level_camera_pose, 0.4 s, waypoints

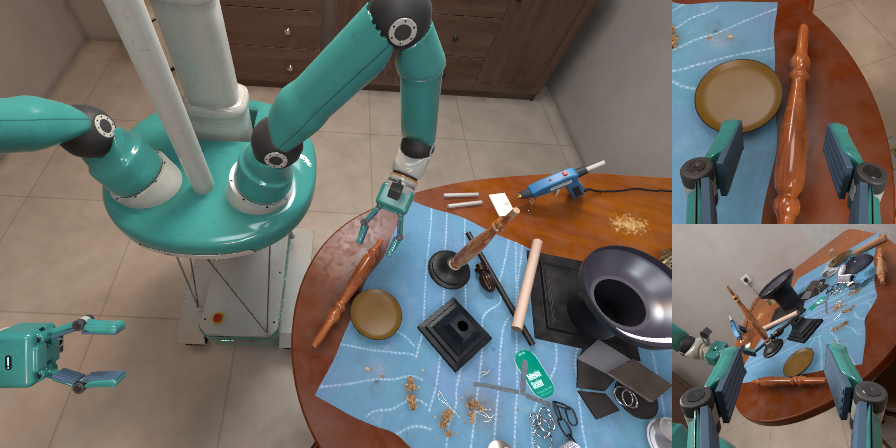R -279 512 105, 100 4 3, 0 57 -82, 58. L 120 678 373, -35 58 -74, -89 2 45, 58. Camera 1552, 4 85 53, 100 -5 0
R430628276600504503500557418058 L530670343465558426411502545058

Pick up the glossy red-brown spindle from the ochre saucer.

R435627276600503502499564423058 L528677345461566436415500552058
